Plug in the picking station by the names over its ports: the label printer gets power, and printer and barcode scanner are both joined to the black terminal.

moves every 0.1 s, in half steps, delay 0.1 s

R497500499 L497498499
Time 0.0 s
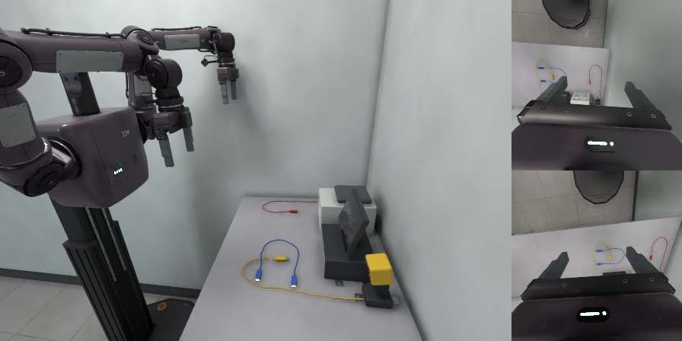C523 R442558410500600500520500598110e393490353 L470535512500600500521500598110e399477482

B501497501
B504488504
R497498497 B508475507
B512464510
B516455513
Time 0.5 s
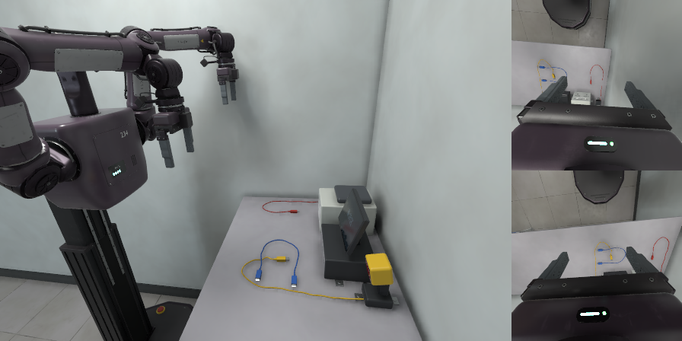C523 R444557404500600499518501598110e396490343 L470535506500600499518501598110e399477473

B519448515
B520443516
B520441517
B520443517
B519447516
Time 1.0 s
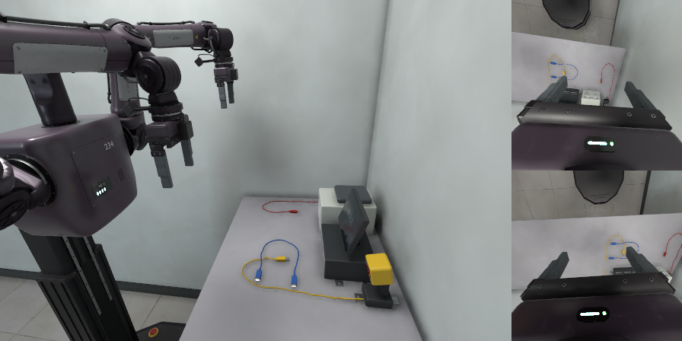C523 R451558375500600500512500599110e407490314 L471535478500600500512500599110e402477444

B516452514
B513460512
L495500504 B510470509
B507481505
hold
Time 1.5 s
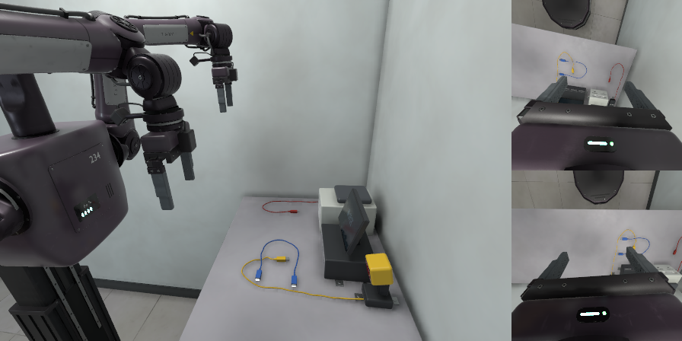C523 R457558357500600500508500600110e415490295 L472534461500600500508500600110e405477424

hold
hold
hold
hold
hold
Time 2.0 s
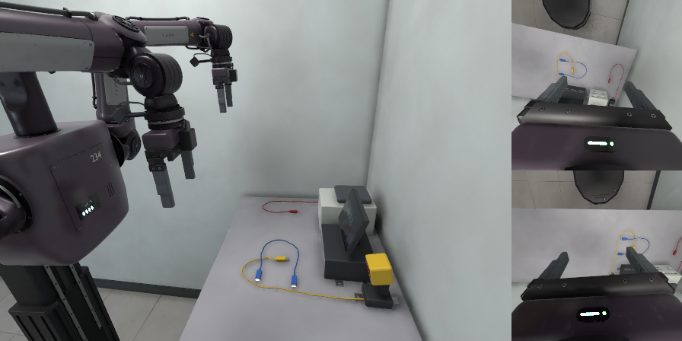C523 R456557359500600500508500600110e415490295 L471535463500600499508501600110e405477425

hold
hold
hold
hold
L528506509496488493460e515502518
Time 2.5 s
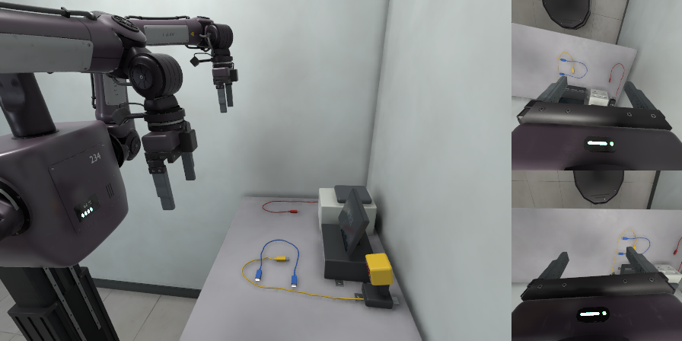C523 R456557358500600500508500600110e415490295 L472535462500600500508500600110e405477424

L565514516491478484460e530506528
L592526522487474475460e544512519
L608536527488474464460e551516506
L616540531490476457460e562524490
L613542530490480453460e568532484
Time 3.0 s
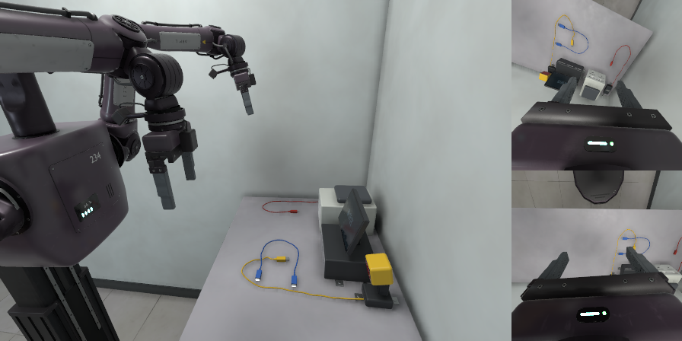C523 R457558358500600500508500600110e415490295 L497543469526596492487512598070e417481428

L610544526492482450500e569538479
L610546526493484448500e563538485
L610546526494486445500e559538495
L606548528496488444500e561544501
L602548527497488446500e566554503
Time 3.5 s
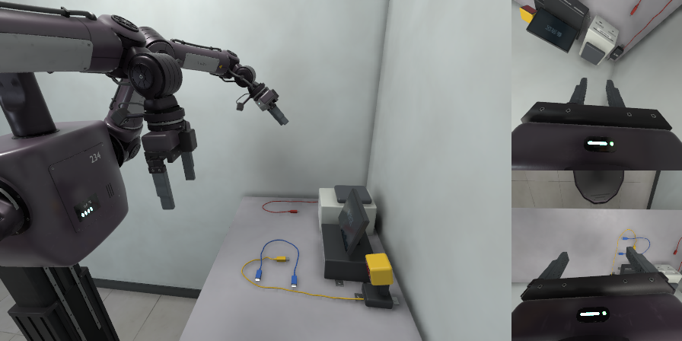C523 R456557358500600500508500600110e415490295 L528556477569572492483527595036e434491426

L599548524497490446500e575570502
L594548521494492445500e577586502
L586548518495494447500e575596504
L579548516494496449500e566600508
L570548513494500449500e554596524
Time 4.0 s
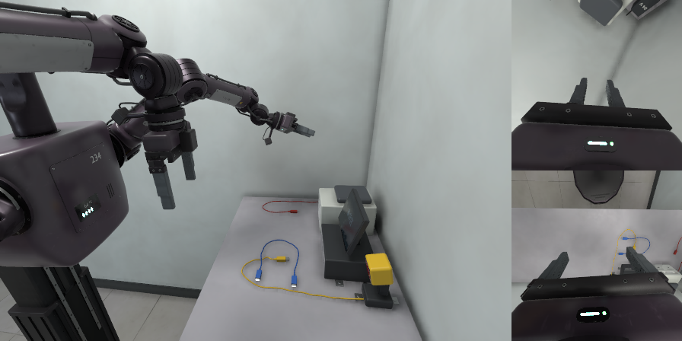C523 R457557358500600500508500600110e415490295 L554570483595532495492538592036e453513427

L557548506492506452500e544594538
L545544502492510456500e534588550
L527536497493514466500
L511526494496514476500
L499516492499512485500
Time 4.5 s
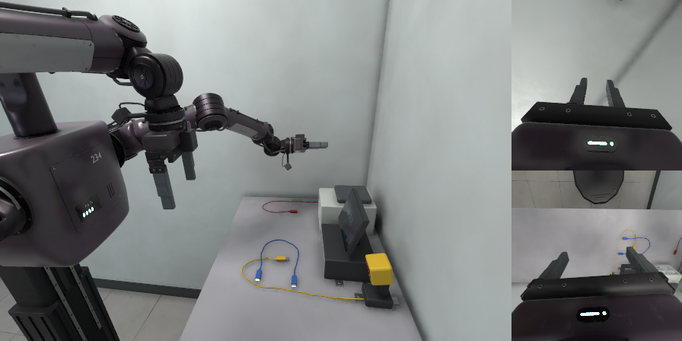C523 R457557359500600500508500600110e415490295 L565582484599497485515543589036e461534438

L493508492499510492500
L493502492
L496498495499502498500
L497498497
hold
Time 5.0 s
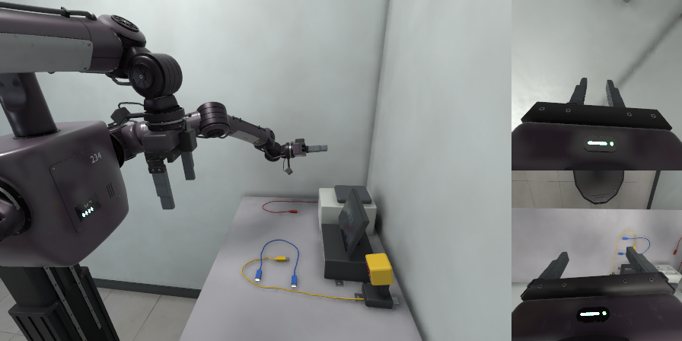C523 R456557358500600500508500600110e415490295 L565583483598493480521543588036e461538440

hold
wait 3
L497496497
L494494496
L494494496
hold
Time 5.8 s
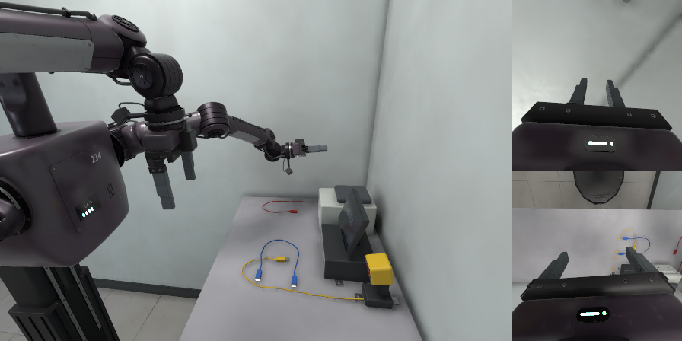C523 R457557358500600500508500600110e415490295 L564583483598493480521543588036e461538440

hold
hold
Le504510494
Le504520473
Le507528464
Le503530463
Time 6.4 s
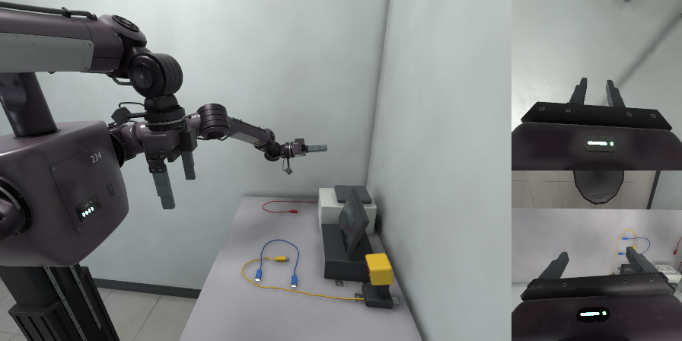C523 R456557359500600500508500600110e415490295 L564583483598493480521543588036e462541434

Le502532468
Le503532476
Le502534480
Re503502501 Le499534485
Le496536489
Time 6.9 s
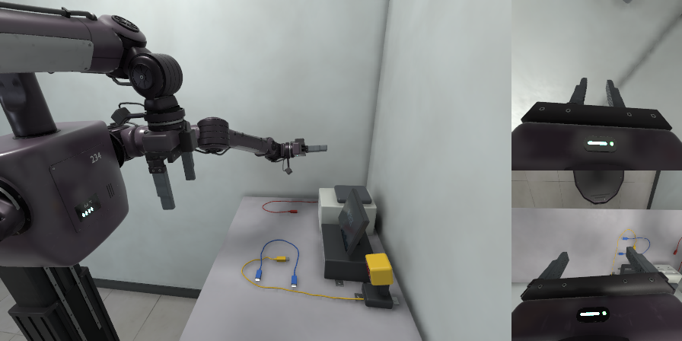C523 R457557358500600500508500600110e415490295 L564583483598494480521542588036e462549426

Le497540492
L497496497e499544496
Le496546499
Le495550504
Le494550508
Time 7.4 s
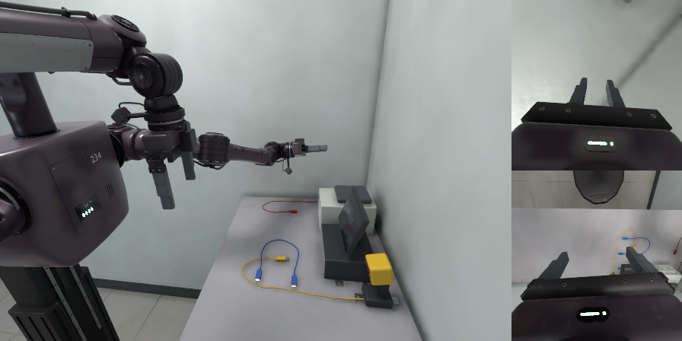C523 R457557358500600500508500600110e415490295 L564583483598494480521542588036e461561424

Le492556513
Le489560516
Le485562520
Le480564523
Le478562528
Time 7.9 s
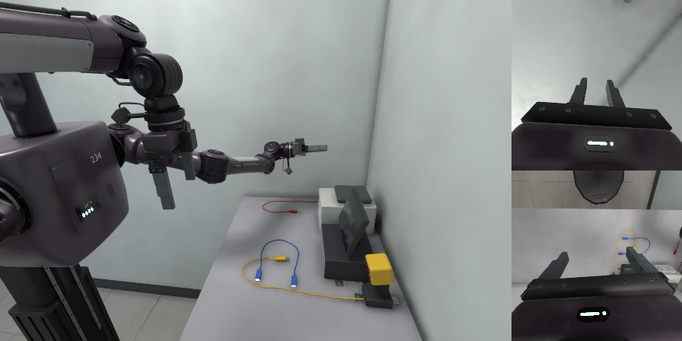C523 R457557358500600500508500600110e415490295 L564583483598494480520542588036e457576428

Le481548525
L496498495
L497496497
hold
hold
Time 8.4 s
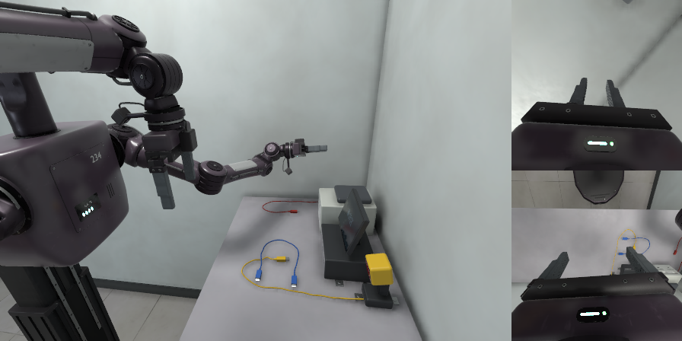C523 R457557358500600500508500600110e415490295 L564583483598494480521543588036e455582430

hold
Le492518513
Le483536525
Le475546534
Le474542536
